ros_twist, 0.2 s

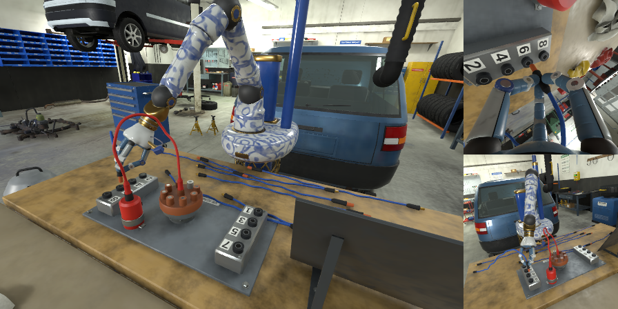R 578 -225 132, 49 -35 -80, 64 -48 60, 8, tips 0 -11 145, 12 4 145, -12 4 145. Base. Camera 965 318 432, -84 -37 -39, -42 91 3

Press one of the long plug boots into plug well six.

twist: {linear: {x: 0.018, y: -0.010, z: -0.010}, angular: {x: 0.00, y: 0.00, z: 0.00}}
gripper: {position: 0.000}
thumb: {thumb_x: 0.000, thumb_y: 0.000, thumb_z: 0.000}
index: {index_x: 0.000, index_y: 0.000, index_z: 0.000}
middle: {middle_x: 0.000, middle_y: 0.000, middle_z: 0.000}
cmd_vel: {linear: {x: 0.000, y: 0.000}, angular: {z: 0.00}}
